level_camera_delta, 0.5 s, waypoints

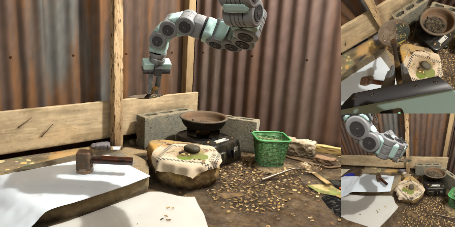R -65 306 1634, -11 90 41, 97 0 25, 18. Base. Camera 711, 1 24 97, 100 -3 0

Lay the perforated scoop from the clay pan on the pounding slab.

R500500500500500500482 B499659525
